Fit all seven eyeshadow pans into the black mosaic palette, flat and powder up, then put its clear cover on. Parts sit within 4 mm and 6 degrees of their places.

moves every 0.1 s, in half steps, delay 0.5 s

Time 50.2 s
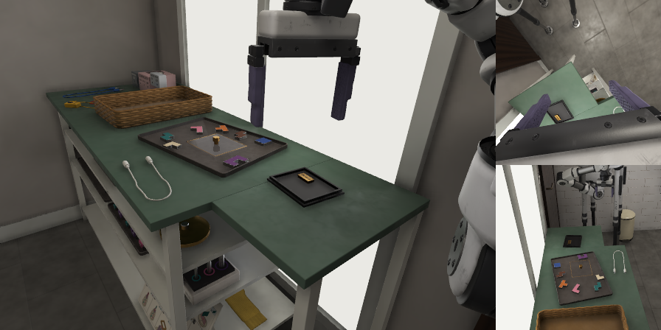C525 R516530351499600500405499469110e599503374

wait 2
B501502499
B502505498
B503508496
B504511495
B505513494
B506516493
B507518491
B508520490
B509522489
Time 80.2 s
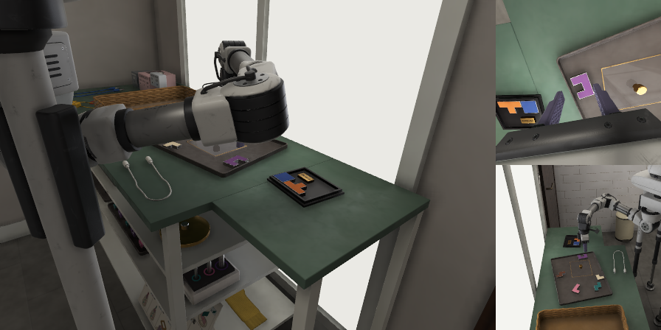C525 R487580459500600500432500574055e503530373

R407510565501486501500
R414522561500488500500
R426536554500492500500
R449546537
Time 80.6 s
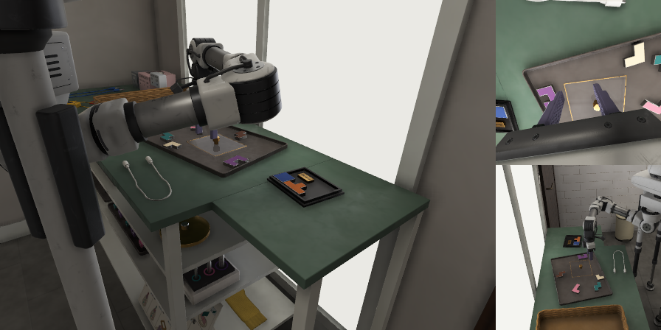C525 R467580473500600500426501567055e500529393

R473546518
R490536507
R497524503
R500514500
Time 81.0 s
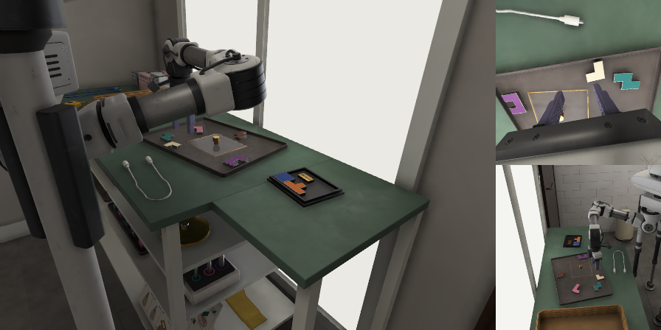C525 R449583486500600499420501560055e494530411

R500510500
hold
hold
hold
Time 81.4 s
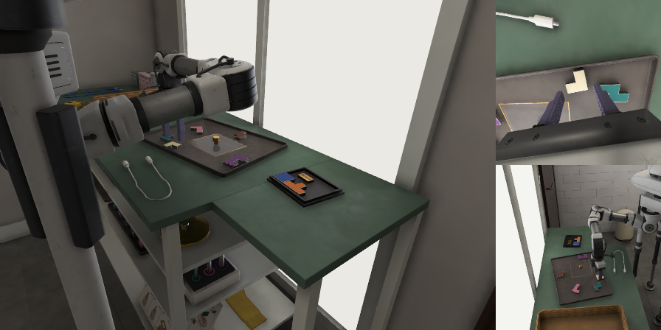C525 R444592490500600500420500560055e493533415

R504506499
R508512497
R507514499
R504512499
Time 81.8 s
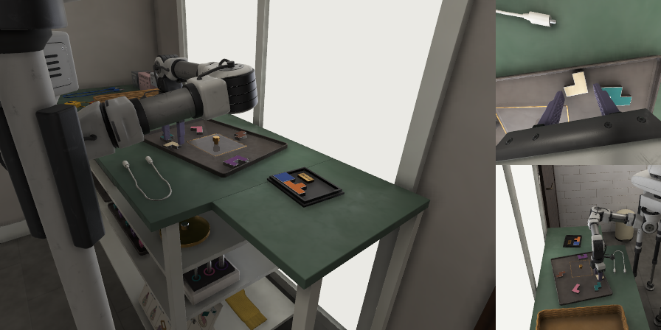C525 R443594490500600500420500560055e493534415

R500508500500502500500
hold
hold
R500500500500500500483
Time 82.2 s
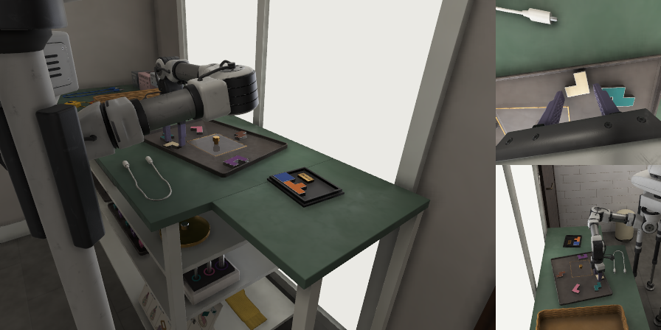C525 R445595490500600500420500560055e494535414

hold
hold
hold
hold
hold
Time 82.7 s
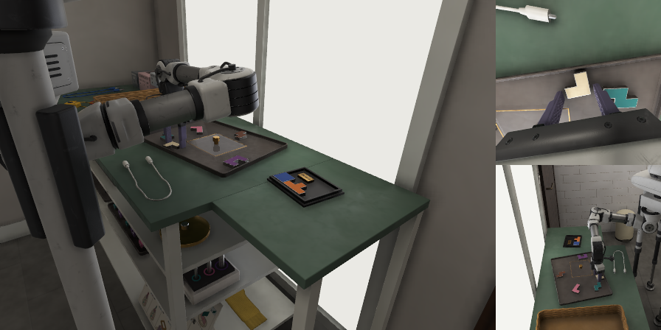C525 R445596490500600500420500560055e494535414

R500500500500500500494
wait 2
R501482499
R504460496
R521438487
R541432476500504500500
R567442459500508500500
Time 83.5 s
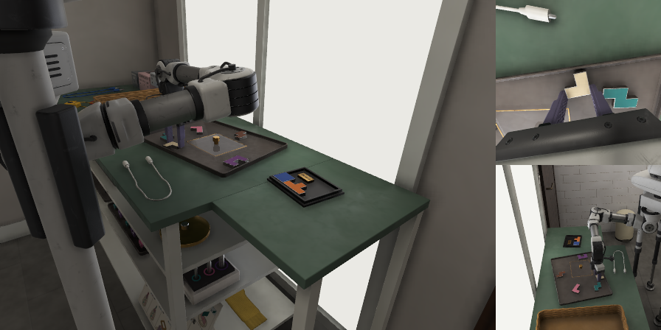C525 R445596490500600500420500560042e494535414

R585460446500510500500
R595480439500512500500
R596492438499512501500
R599498438499512501500
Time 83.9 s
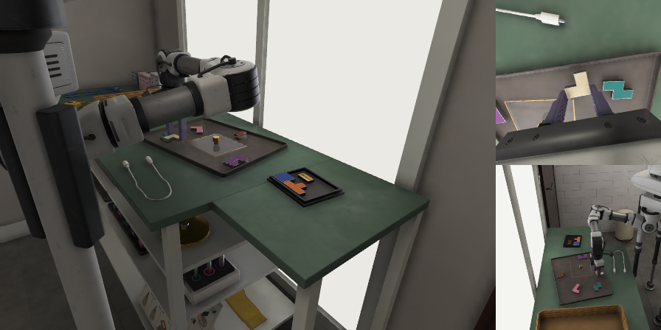C525 R449586487500600500421500561042e495530410

R599500438499512499500
R599500438499514499500
R598500439499514499500
R599500438500512500500
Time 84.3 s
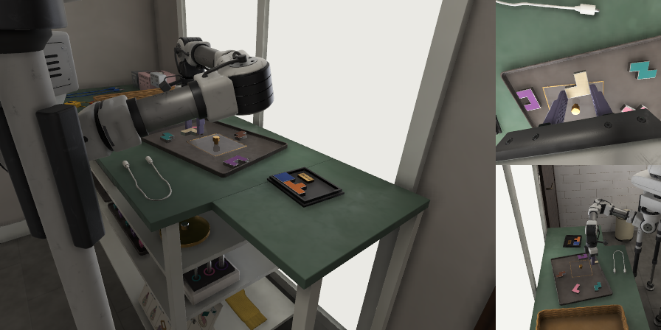C525 R467580476500600500426499567042e501529392

R599500438500512500500
R599500438500514500500
R598500439499514499500
R598500439499512499500
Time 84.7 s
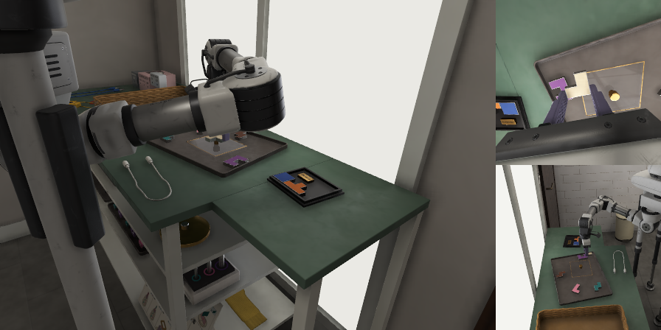C525 R485580464500600500432500573042e503530378

R599502438500512500500
R601504439500514500500
R598508439500514497500
R589518445500510497500
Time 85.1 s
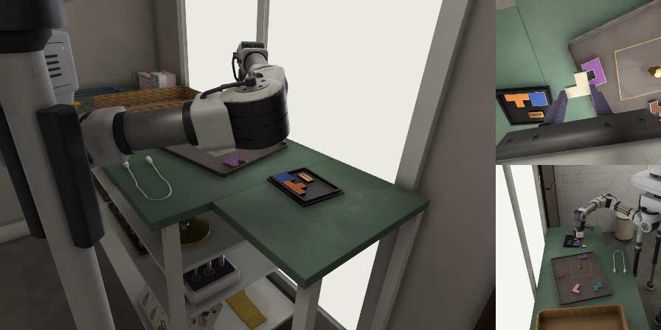C525 R508580450500600500440500580042e503532360

R578528451500506500500
R557538466500504500500
R534540480
R513532493
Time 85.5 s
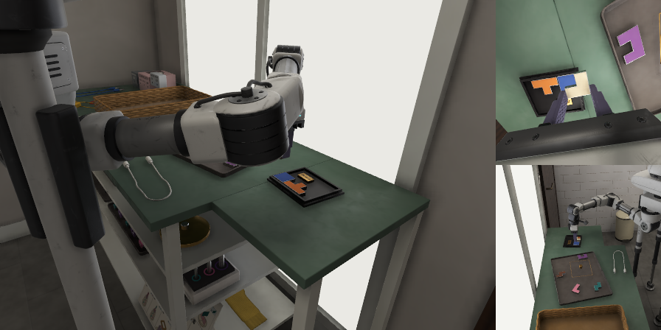C525 R528581437500600500447500585042e501534352

R503524497
R500514500
R500508500
R499504501
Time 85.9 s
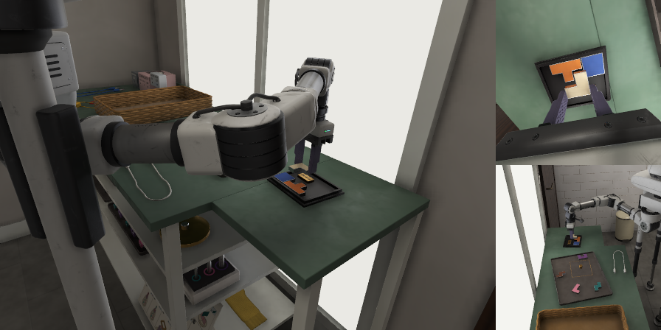C525 R540587430500600500450500587042e501537349

hold
hold
hold
hold
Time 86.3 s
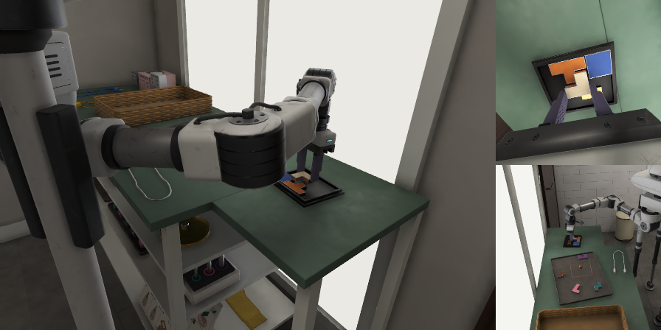C525 R541591429500600500450500587042e501540348

hold
hold
R500504500
R500508503
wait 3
R500504500
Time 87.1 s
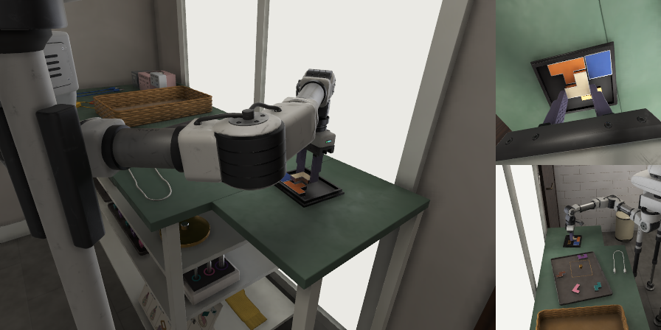C525 R541592429500600500450500587042e501540348

R500508500
R500510500
R500508500
hold
R500502500
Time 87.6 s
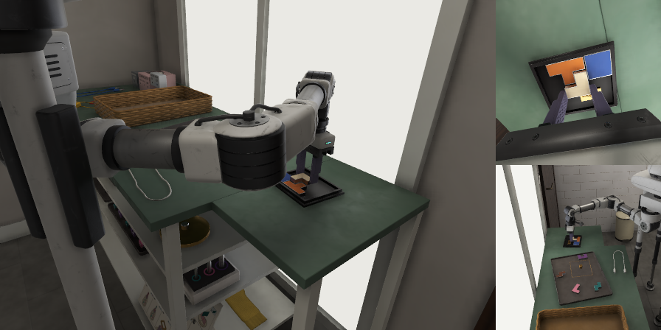C525 R541593429500600500450500587042e501541348

hold
hold
hold
R499502499
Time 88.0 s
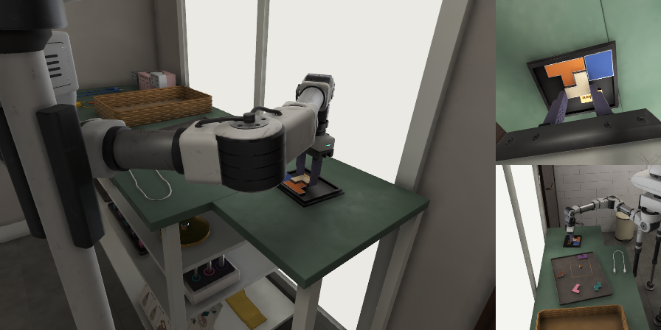C525 R541594429500600500450500587042e501541348

R499502499500500500510
R499502499500500500507
hold
hold
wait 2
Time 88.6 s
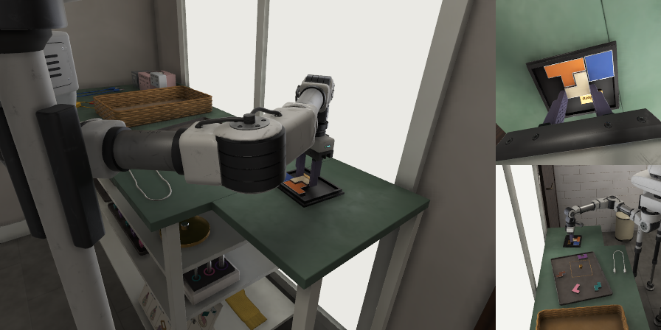C525 R540595429500600500450500587042e501542348

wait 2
R500484500
R497464503500502500500
R482444513500514500500
R463438525500526500528
R442448538500544500500
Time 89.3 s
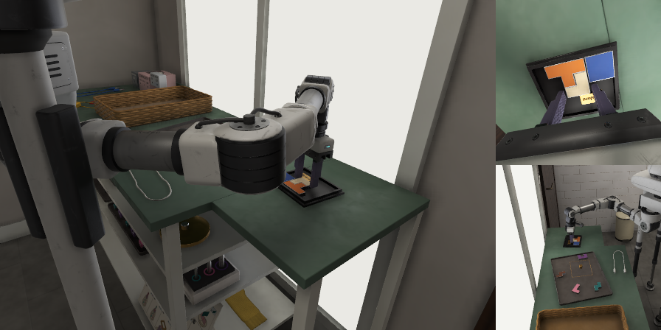C525 R540595429500600500450500587049e501542348

R426466548499558501500
R416480555499564501500
R414490558500564500500
R412498556500566500500
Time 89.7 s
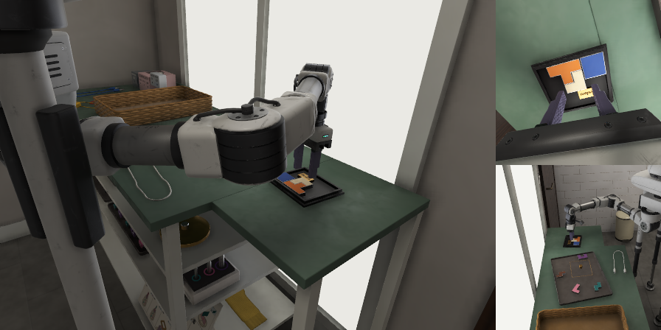C525 R537585432500600500458500591049e501536349

R412502556500566500500
R412508556500566500500
R416516555500564500500
R425528549501558501500
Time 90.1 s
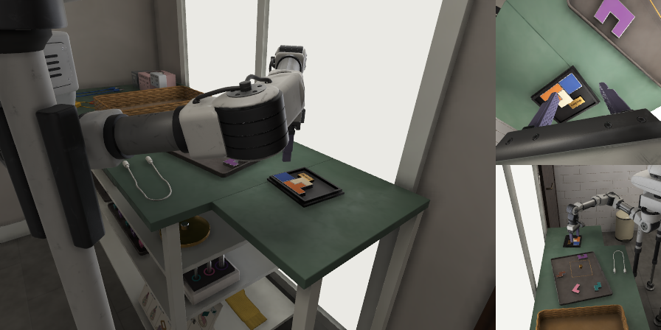C525 R521580442500600500499500600077e501531355

R441540539501546501500
R462544524500530500500
R482542513500514500500
R493530504
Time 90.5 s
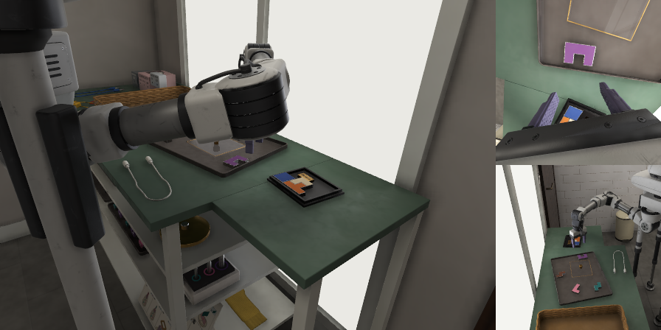C525 R503582454500600500544500590077e502527364

R499520501
R500512500
R500510500
hold
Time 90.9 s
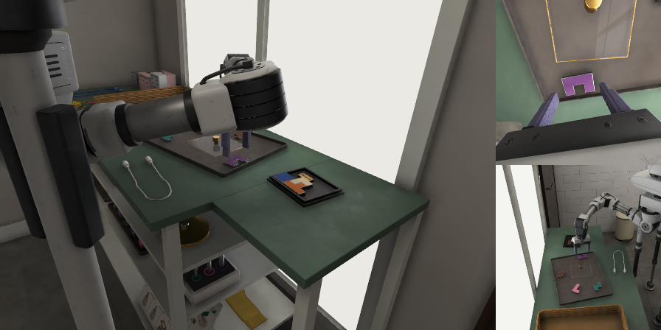C525 R494590460500600499564500577077e503528370

hold
hold
R506506497500502500500
R508512494
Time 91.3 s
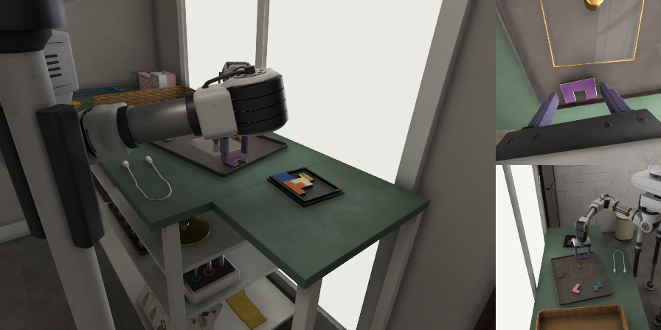C525 R494593460500600500564500577077e503530371

R508516494
R504514499
hold
R500502500
hold
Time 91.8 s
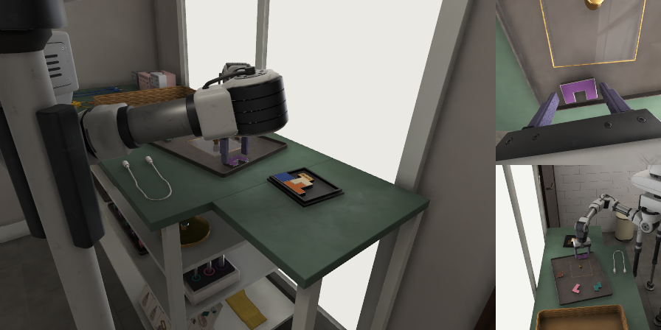C525 R494594460500600500564500577077e503530370

R500500500500500500483
hold
hold
hold
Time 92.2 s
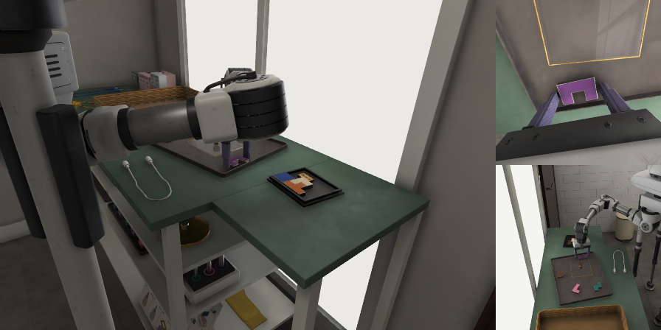C525 R495597459500600500564500576077e503532370

hold
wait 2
R500500500500500500494
hold
hold
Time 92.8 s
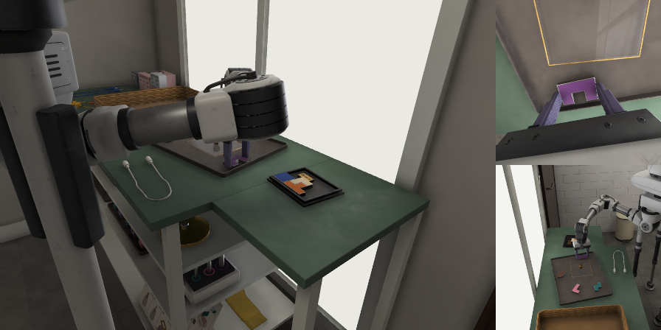C525 R495597460500600500564500576064e503532370

R501482499
R504464499500502500500
R518442493500506500500
R535434485500510500500
R564440473500516500500
R584456465500520500500
R598476459500522500500
R600490456500522500500
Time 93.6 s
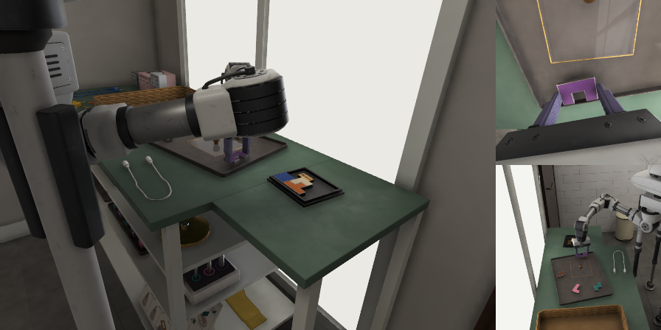C525 R497590459500600500566500575064e503529369

R603502456499522499500
R600510459499522499500
R589520462500520500500
R575530468501516499500
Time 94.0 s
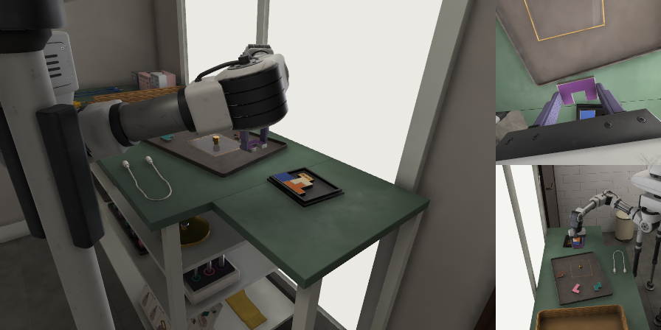C525 R512580452500600500575500566064e501525363

R551536477500510497500
R528536489
R511530497500502500500
R503520500
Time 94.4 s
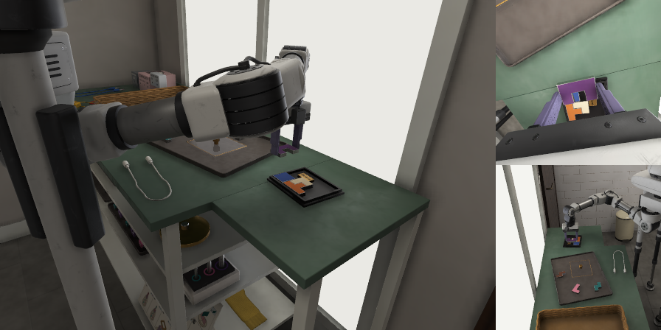C525 R532582444499600500584501554064e501527359

R500512500
R499508499
hold
R500502500
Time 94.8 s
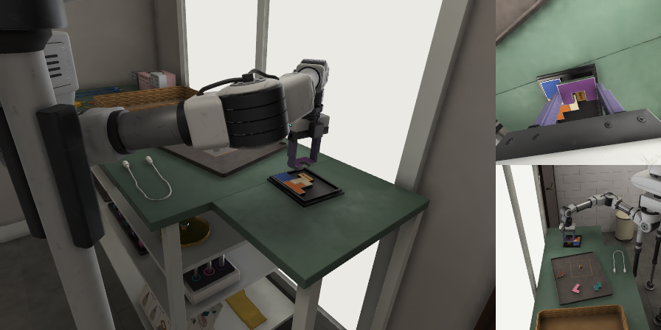C525 R539589440500600500587500550064e502530358

hold
hold
hold
hold
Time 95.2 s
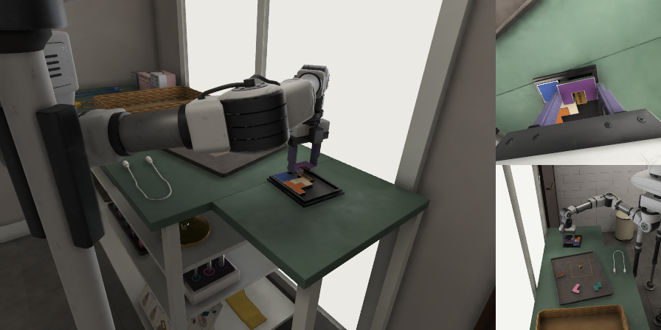C525 R540591440500600500587500550064e502532358

hold
R500506500
R499512501
R497510500499500501500
hold
R500500500
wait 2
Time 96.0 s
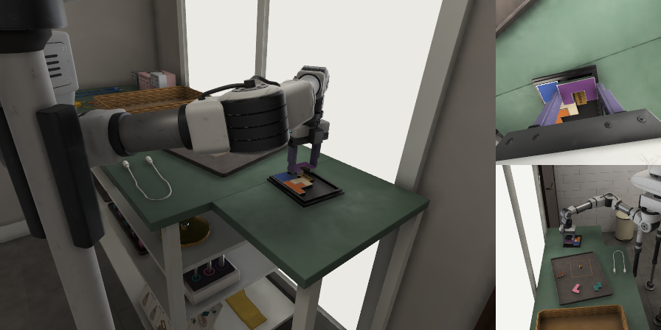C525 R540592440500600500587500550064e502533358

hold
R500502500
R500504500
R500506500
R500506500
hold
R500502500
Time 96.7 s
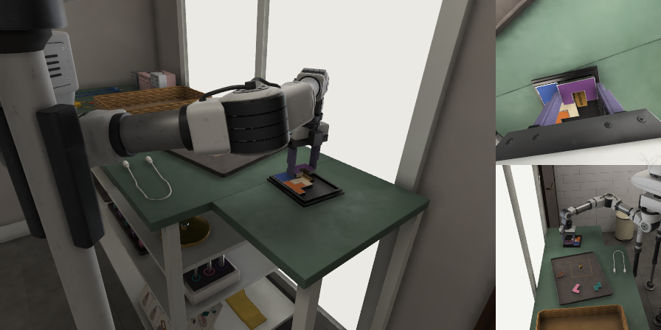C525 R539593440499600500587501550064e502533358

hold
hold
hold
R500500500500500500510
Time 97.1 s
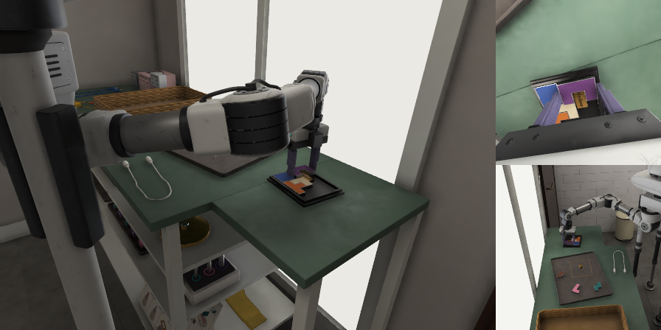C525 R539594440499600500587501550064e503534358

R500500500500500500506
hold
hold
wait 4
R499480501
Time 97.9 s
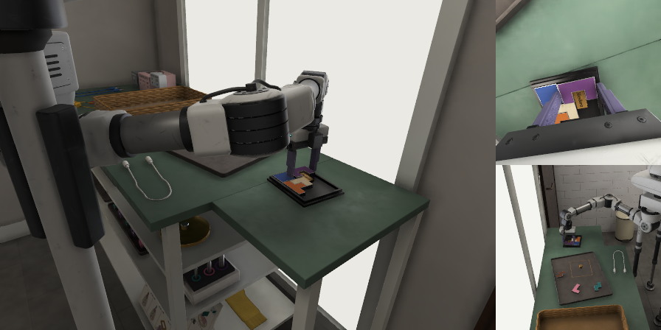C525 R539594440499600500587501550074e503534358

R496460504500498500500
R477442523500494500500
R457440545500488500506
R433450572500478500500
R416470589500468500500
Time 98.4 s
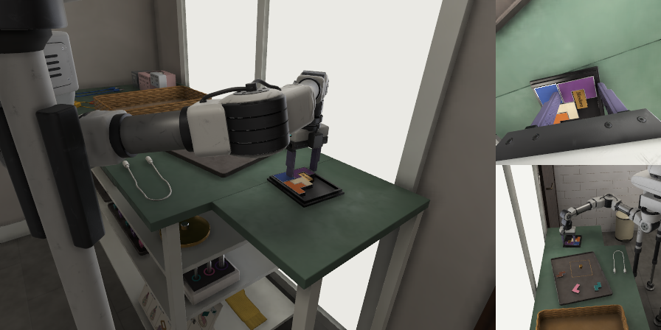C525 R539593440499600499587501550070e502533358

R405486597500460500500
R404496599500456500500
R405500600500456500500
R405502600500456500500
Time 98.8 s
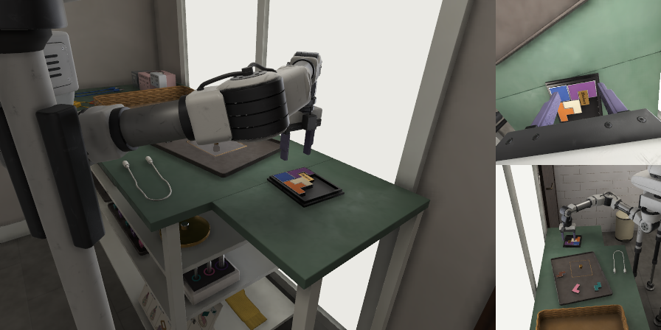C525 R532582449499600500582501557070e502528364

R405502600501456501500
R405500600503456500500
R405500600503456500500
R405500600500456500500
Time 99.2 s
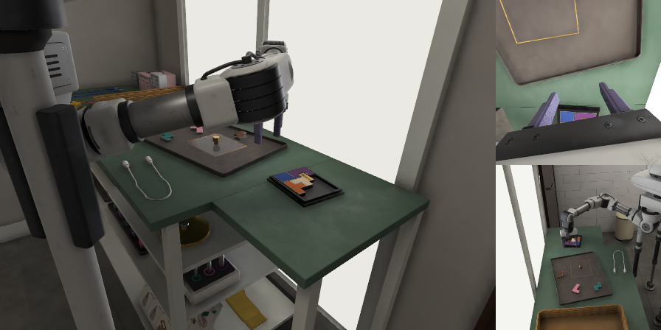C525 R512580469500600499562501579076e502527380

R406500599500456500500
R406500599500458500500
R406504599503458500500
R408510597503460500500
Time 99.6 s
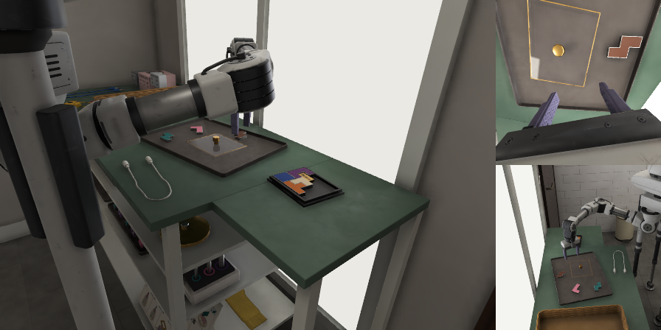C525 R495580488500600500538500593076e500527395

R419522586500466500500
R432534571500476500500
R456544547501488499500
R476544527503494500500
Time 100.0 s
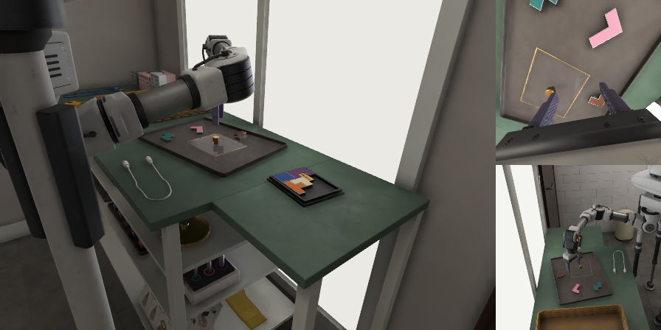C525 R473580511500600499504501600076e488529422

R491536511
R497526503
R500516500
R501510499
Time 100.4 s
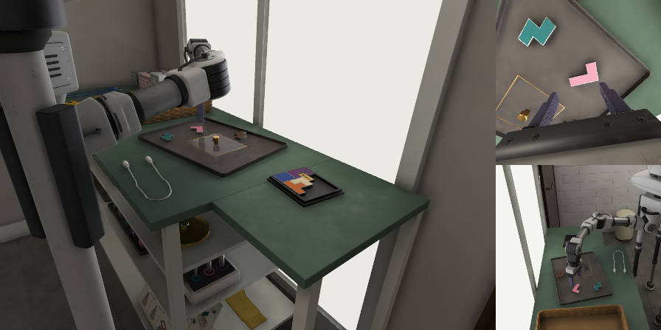C525 R460585525500600499486501599076e478533435

R500504500
hold
hold
R504506499
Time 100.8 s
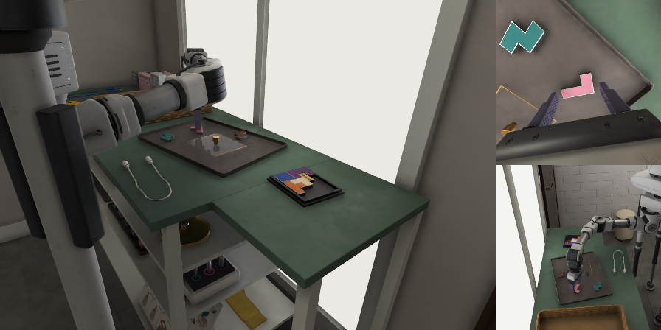C525 R458593527500600500485500599076e476537438

R508512497500502500500
R507516496
R503514497
hold
R503504500
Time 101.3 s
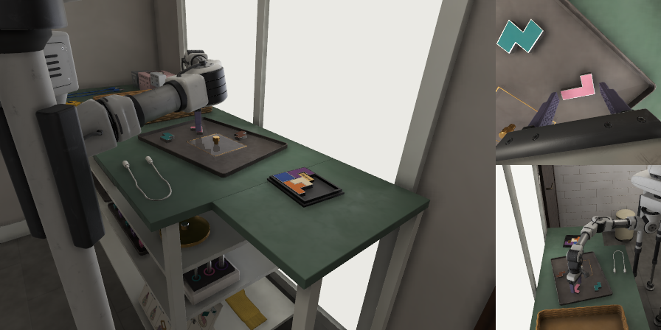C525 R458593527500600500485500599076e476537438

R501500501500500500484
R500500500
hold
hold
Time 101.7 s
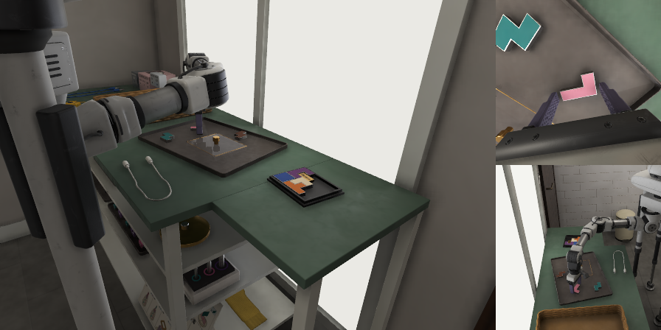C525 R459596526500600500486500599076e477539438

hold
hold
hold
R500500500500500500494
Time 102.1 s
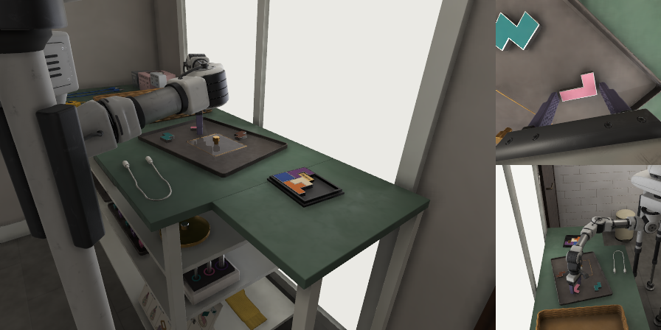C525 R459596526500600500486500599076e477539438

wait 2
R500482500
R504460496
R517438480500504500500
R534430463500508500500
R555442439500516500500
R567462422499522501500
